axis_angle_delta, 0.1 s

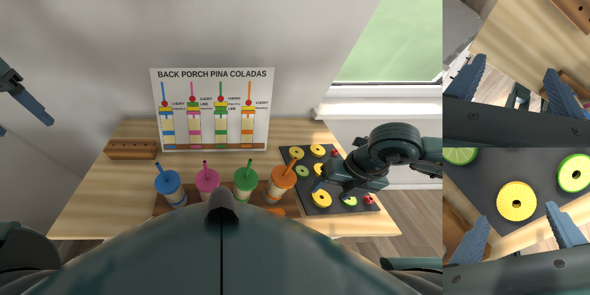R 283 -311 64, 0 -1 -100, -26 -96 1, 69. L 339 412 269, -1 0 -100, 42 -91 0, 71. Base. Head 0 50. Camera 106 0 471, 64 0 -77, 0 -100 0

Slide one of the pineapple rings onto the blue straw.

right position: 0.0 -0.1 -1.2
left position: 0.0 0.0 0.0
base: 0.0 0.0 0.0
